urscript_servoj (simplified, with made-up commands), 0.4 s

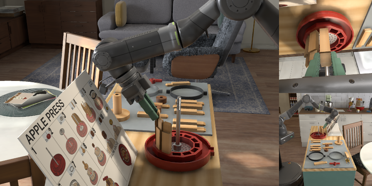R joints -32 61 46 3 108 4, 558 251 132, -51 -27 -82, 47 -88 0, 23. Torso joints 506. Base. Camera 33 1027 561, 56 -75 -36, -80 -59 -1
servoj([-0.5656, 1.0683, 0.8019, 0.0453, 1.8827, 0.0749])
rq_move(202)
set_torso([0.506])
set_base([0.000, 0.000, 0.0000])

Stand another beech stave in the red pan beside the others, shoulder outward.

servoj([-0.5648, 1.0819, 0.8081, 0.0432, 1.8634, 0.0731])
rq_move(255)
set_base([0.000, 0.000, -0.0001])
